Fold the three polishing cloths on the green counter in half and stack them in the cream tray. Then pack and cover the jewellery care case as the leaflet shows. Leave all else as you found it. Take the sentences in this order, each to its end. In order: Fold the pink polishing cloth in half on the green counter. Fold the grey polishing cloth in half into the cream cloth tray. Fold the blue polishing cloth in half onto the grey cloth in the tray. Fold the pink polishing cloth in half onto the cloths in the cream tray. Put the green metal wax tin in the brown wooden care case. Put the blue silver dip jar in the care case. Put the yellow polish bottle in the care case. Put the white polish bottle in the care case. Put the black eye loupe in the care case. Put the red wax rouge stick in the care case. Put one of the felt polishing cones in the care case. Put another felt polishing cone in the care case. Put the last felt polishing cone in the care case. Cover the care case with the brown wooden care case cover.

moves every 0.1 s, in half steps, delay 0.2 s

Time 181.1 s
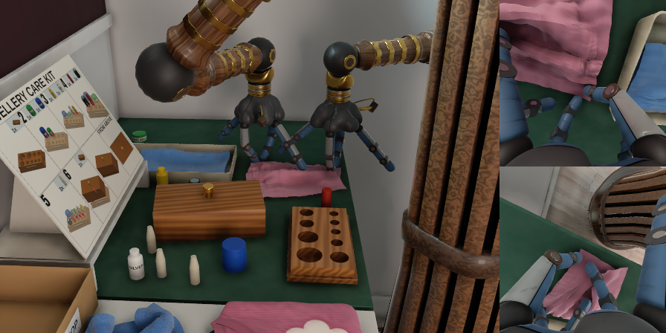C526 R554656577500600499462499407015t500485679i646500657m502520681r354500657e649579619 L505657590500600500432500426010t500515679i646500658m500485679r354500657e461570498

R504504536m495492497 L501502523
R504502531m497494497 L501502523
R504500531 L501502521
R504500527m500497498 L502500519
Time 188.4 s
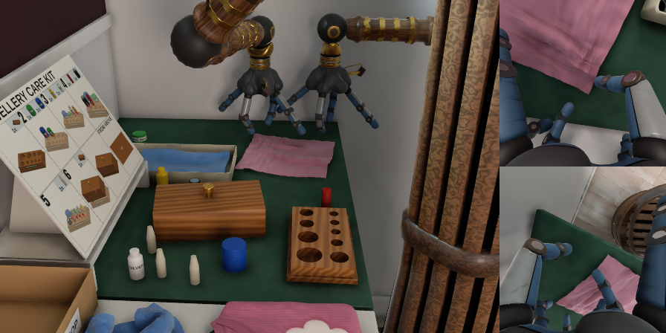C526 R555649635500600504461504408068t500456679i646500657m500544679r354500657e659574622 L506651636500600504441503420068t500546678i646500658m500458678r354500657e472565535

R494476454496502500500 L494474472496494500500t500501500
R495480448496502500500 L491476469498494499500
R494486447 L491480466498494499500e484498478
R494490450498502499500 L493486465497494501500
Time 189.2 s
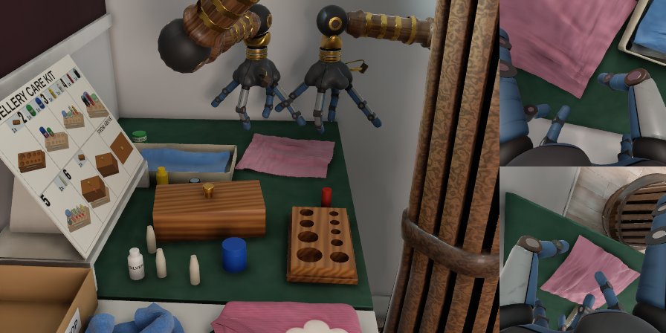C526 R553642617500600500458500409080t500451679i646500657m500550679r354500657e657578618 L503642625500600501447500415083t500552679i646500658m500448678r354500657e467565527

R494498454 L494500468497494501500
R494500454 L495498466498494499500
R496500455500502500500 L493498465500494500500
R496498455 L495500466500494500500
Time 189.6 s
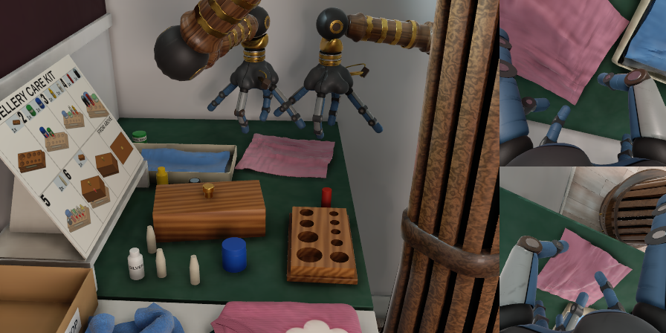C526 R551642606500600500457500410080t500451679i646500657m500550679r354500657e655580616 L502642617500600500452500412083t500552679i646500658m500448678r354500657e466567521

R497498458 L496498469498494499500
R499500468 L497498476498496499500
R499500479 L498500483
R499500488 L500500491499498502500e494496499
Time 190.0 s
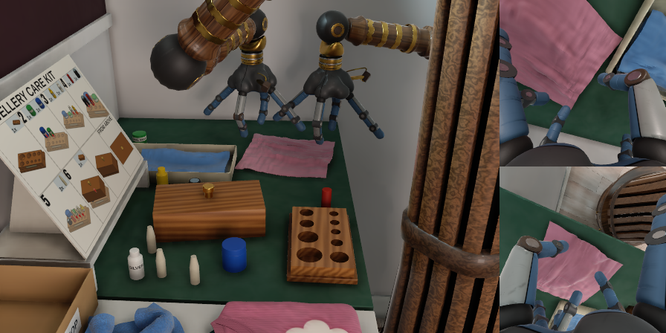C526 R550642598500600500457500410080t500451679i646500657m500550679r354500657e653583613 L500642611500600500456500410083t500552679i646500658m500448678r354500657e465570513

hold
L501498498500500500500
R501498498
hold
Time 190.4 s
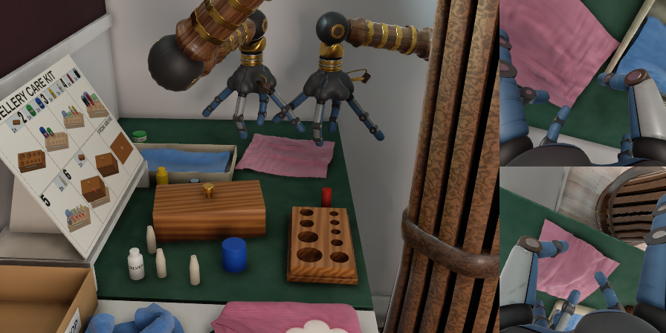C526 R550642595500600500457500410080t500451679i646500657m500550679r354500657e652583612 L500642609500600499457499410083t500552679i646500658m500448678r354500657e464570512

hold
hold
R501500498
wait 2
R501502498500502500500t500502500m500497500 L501502498500498500500
R499504497500504500500t500505500m500494500 L502506496
R499510497500506500500 L502510496500496500500
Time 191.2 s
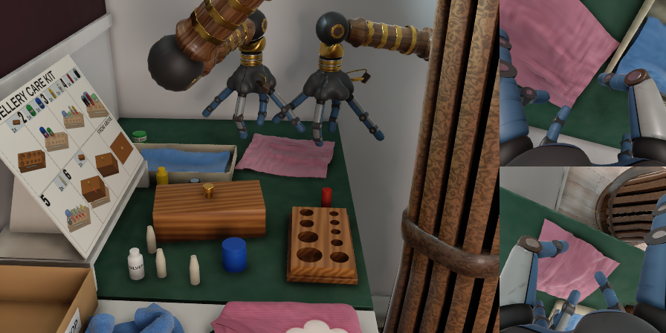C526 R550642595500600500457500410080t500451679i646500657m500550679r354500657e652583612 L500642609500600499457499410083t500552679i646500658m500448678r354500657e464570511

R498514499500508500500t500502500m500496499 L502514496500492500500
R498518499500508500500t500508498i497500502m500488496r503500502 L504518497500492500500
R499520497500508500500t500501500i499500500m500499500r501500500 L502520496500492500500
R499520497500508500500i501500499r499500499e498510483 L502522496499492502500
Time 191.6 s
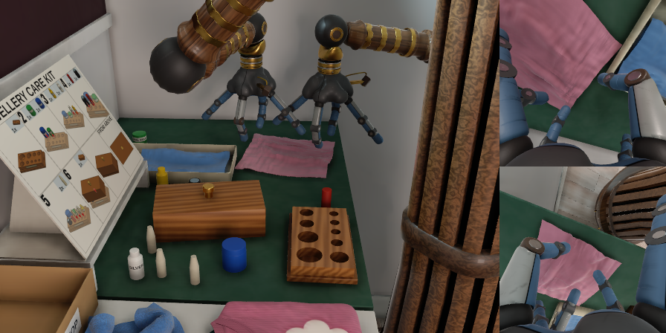C526 R549644595500600500453500412070t500455679i646500657m500544679r354500657e652584611 L500645609500600499460499408083t500552679i646500658m500448678r354500657e465571511

R498522499500506500500 L502522496499494502500
R500522500500506500500r499500499 L502520496502496501500
R500522500 L502520496502496501500
R501520498502504501500 L501520498500496500500
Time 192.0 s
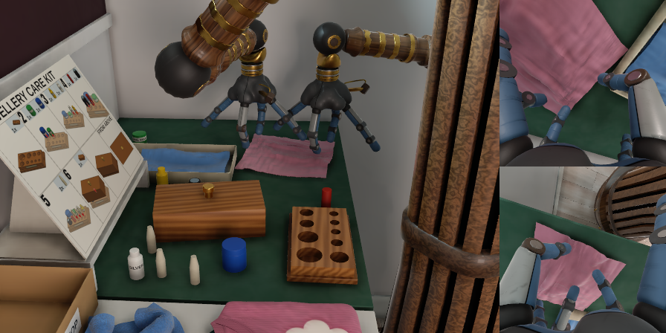C526 R549649595500600500448500415066t500457679i646500657m500542679r354500657e652586608 L500650608500600498465498406083t500552679i646500658m500448678r354500657e468573510

R501518498 L501516498
R501514498500502500500 L501510498
R501508498 L501506498
L501502498
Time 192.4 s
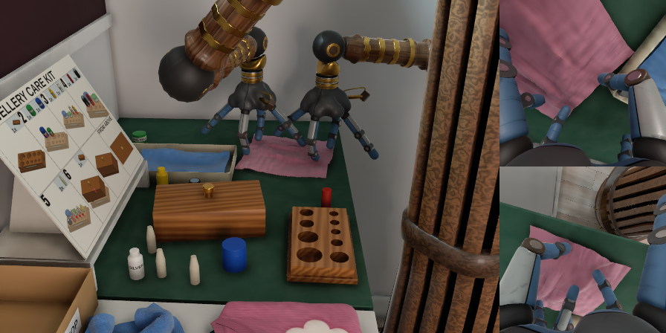C526 R549654595500600500445500416067t500456679i646500657m500543679r354500657e652587606 L500654608500600499468499405083t500552679i646500658m500448678r354500657e469575510

L501500498500498500500
hold
hold
hold
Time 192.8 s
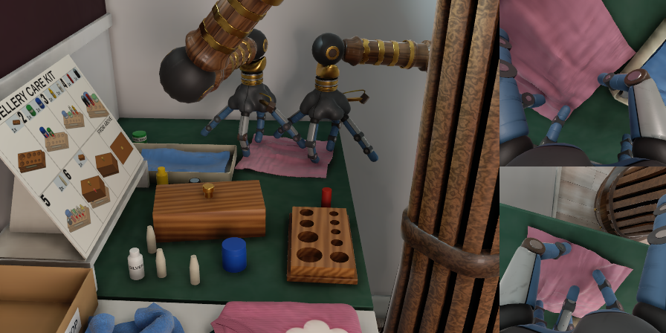C526 R549655595500600500445500417067t500456679i646500657m500543679r354500657e652587606 L500655608500600499468499405083t500552679i646500658m500448678r354500657e470575510

R501502498 L501500498
L501502498
R501502498 L501504498
R503502499
R503502499 L503500499
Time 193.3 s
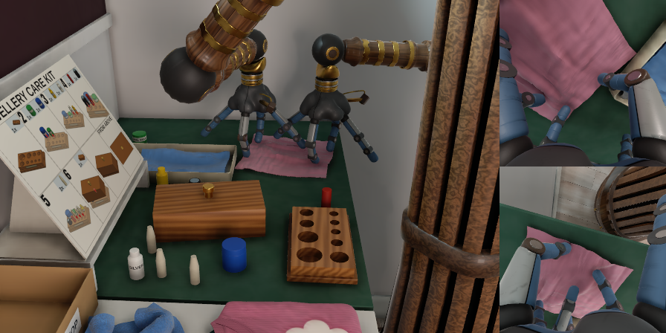C526 R549656595500600500445500417067t500456679i646500657m500543679r354500657e652587606 L500656608500600499469499405083t500552679i646500658m500448678r354500657e470576509

R500502500 L503500499
R500504500 L501502498
R501504498
R501504498
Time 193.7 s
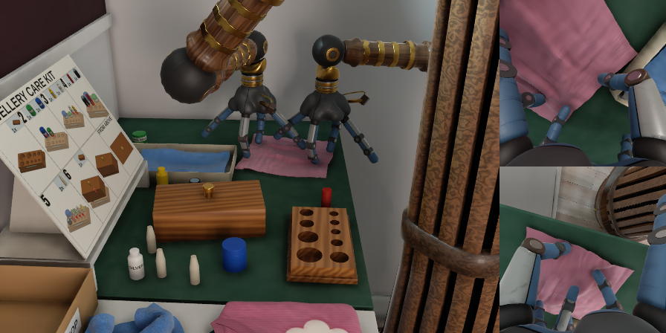C526 R549656595500600500445500417067t500456679i646500657m500543679r354500657e652587606 L500656608500600499469499405083t500552679i646500658m500448678r354500657e470576510

L501500498
Rm499501500 L501502498
hold
Rm499502500 L501502498m500500501
R501502498
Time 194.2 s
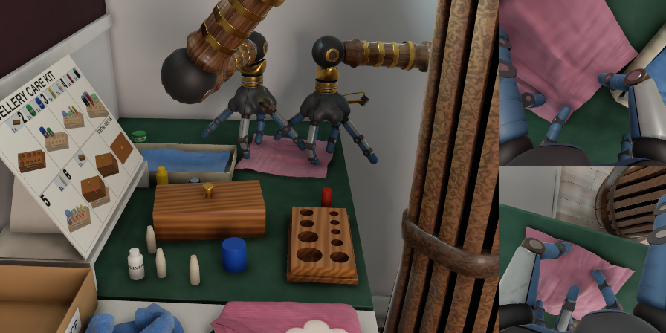C526 R549657595500600500445500417067t500456679i646500657m500543679r354500657e652587606 L500657608500600499469499405083t500552679i646500658m500448678r354500657e470576509

hold
hold
Rt500500501m499502501
hold
R501504498
Lm500499501
R501502498
Rt500499500 L501504498
Rm499501501
Lm499498501
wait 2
Rt500505500m500495500 Lt500494500m500505501
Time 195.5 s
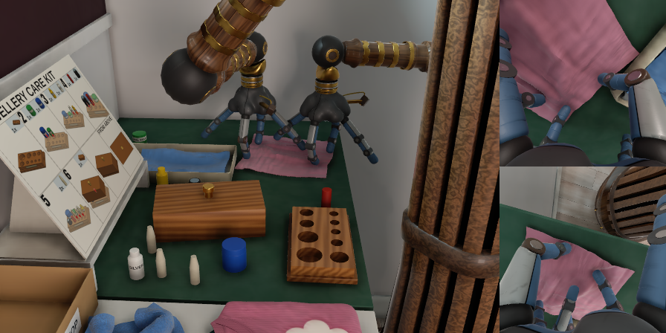C526 R549657595500600500445500416067t500456679i646500657m500543679r354500657e652587606 L500657608500600499469500405083t500552679i646500658m500449679r354500657e470576509

Rt500511500m500489500 L501502498t500489500m500511500
R501504498t500512500m500488500 Lt500488500m500512500
R501504498t500513499m500499499 Lt500488500m500500499
Rt500503499i499500501m500494498 Lt500499500m500505499
R504504502t500504498i496500504m500488496r503500503 Lt500497498i497500503m500510497r503500503
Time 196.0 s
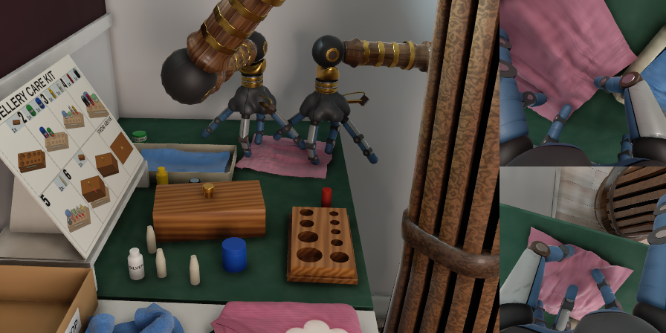C526 R548657594500600499445499416054t500466679i646500657m500539680r354500657e652587606 L500657608500600500469500405068t500541679i646500658m500453680r354500657e470576509

Rt500505497i493500506m500484495r506500505 Lt500495497i493500506m500516496r507500506
Ri493500506r508500506 Lr507500506
Ri492500506m500493498r508500506 Li492500506r508500506
Ri492500506r508500506 L501500498t500498499i492500506m500504499r508500506
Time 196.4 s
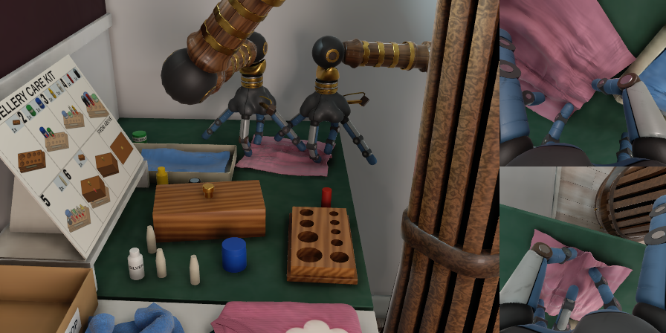C526 R549657595500600500445500417036t500472677i642500661m500528676r358500661e652587606 L500657608500600499469499405053t500535677i642500661m500462677r358500661e470576509

R501502498t500501500i492500506m500498500r508500505 L501500498t500498500i492500506m500503500r508500506
R501504498t500502500i492500505r508500505 L501502498i492500505r508500505
R501504498i492500505m500498500r508500505 Lt500498500i492500505m500502500r508500505
R501504498i493500504r507500504 Lt500498500i492500505m500502500r508500505
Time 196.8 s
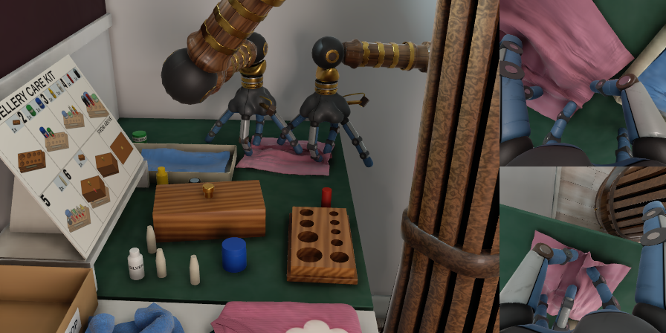C526 R549658595500600500445500417029t500475676i633500668m500524675r368500668e652587606 L500658608500600499469499405044t500532676i633500668m500468675r367500668e470576510

Rt500502500i492500504r507500504 L501502498t500497500i492500505m500502500r508500505
Ri493500504m500498499r507500504 Li492500504m500502500r507500504
Rt500502500i494500503 Li495500502m500503500r504500502
Ri495500502r505500503 Lt500497499i497500501
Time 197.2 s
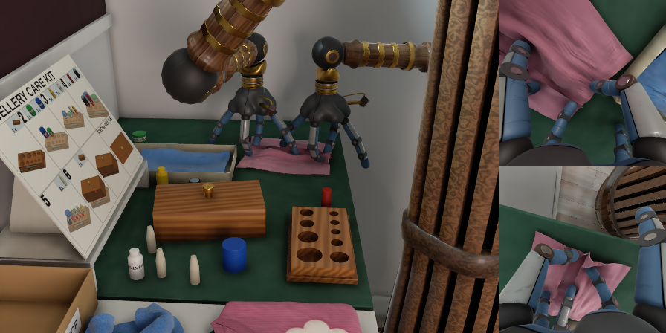C526 R549658595501600500445501417027t500476676i623500674m500522675r376500672e652587606 L500658608500600498468498405041t500531676i623500674m500470676r377500674e471576510

Rr505500503 L502504501t500496499i496500501m500503499r502500501
Ri497500501m500499500
Li497500501r502500501
Rt500502500 L502502501
